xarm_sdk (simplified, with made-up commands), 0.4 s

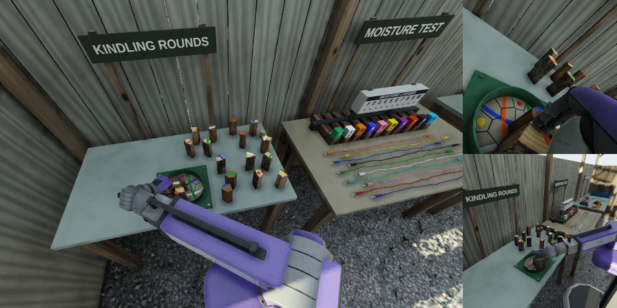R 490 357 129, 6 -12 -99, 89 -43 11, 29, tips 14 25 122, 24 70 123, 6 69 123, -8 28 65, -17 31 57. Base. Head -12 50. Camera 31 157 874, 63 -14 -77, -21 -98 0
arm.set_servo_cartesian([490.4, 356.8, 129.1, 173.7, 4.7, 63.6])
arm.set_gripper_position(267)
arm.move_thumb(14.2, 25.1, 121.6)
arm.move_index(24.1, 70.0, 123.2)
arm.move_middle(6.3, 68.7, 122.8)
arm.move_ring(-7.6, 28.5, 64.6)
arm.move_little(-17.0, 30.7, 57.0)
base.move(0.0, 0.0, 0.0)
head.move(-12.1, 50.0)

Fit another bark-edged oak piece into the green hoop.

arm.set_servo_cartesian([490.0, 356.9, 129.0, 173.9, 4.7, 63.6])
arm.set_gripper_position(250)
arm.move_thumb(14.4, 24.5, 121.6)
arm.move_index(24.2, 71.0, 123.2)
arm.move_middle(6.4, 68.8, 122.8)
arm.move_ring(-8.1, 28.4, 65.0)
arm.move_little(-17.0, 30.7, 58.0)
base.move(0.0, 0.1, 0.0)
